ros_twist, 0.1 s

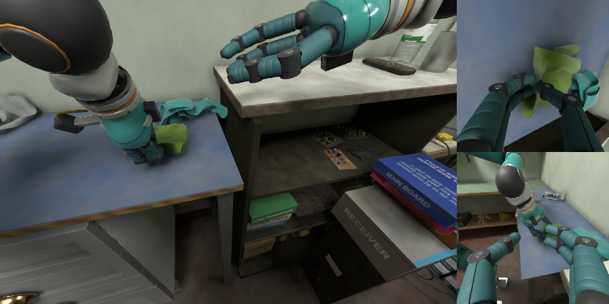R 413 -12 1007, -6 94 -35, 100 8 5, 40, tips 0 -29 145, 12 28 147, -12 28 147. L 454 155 844, 46 11 -88, 86 21 47, 0, tips 0 9 145, 12 -3 146, -12 -3 147. Base. Head 0 40. Camera 193 0 1053, 77 0 -64, 0 -100 0

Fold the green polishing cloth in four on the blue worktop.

right_twist: {linear: {x: 0.000, y: 0.000, z: 0.000}, angular: {x: 0.00, y: 0.00, z: 0.00}}
right_gripper: {position: 0.040}
right_thumb: {thumb_x: 0.000, thumb_y: 0.000, thumb_z: 0.000}
right_index: {index_x: 0.000, index_y: 0.000, index_z: 0.000}
right_middle: {middle_x: 0.000, middle_y: 0.000, middle_z: 0.000}
left_twist: {linear: {x: 0.012, y: -0.004, z: 0.000}, angular: {x: 0.04, y: -0.05, z: 0.01}}
left_gripper: {position: 0.000}
left_thumb: {thumb_x: 0.000, thumb_y: 0.000, thumb_z: 0.000}
left_index: {index_x: 0.000, index_y: 0.000, index_z: 0.000}
left_middle: {middle_x: 0.000, middle_y: 0.000, middle_z: 0.000}
cmd_vel: {linear: {x: 0.000, y: 0.000}, angular: {z: 0.00}}
head: {pan: 0.00, tilt: 0.00}
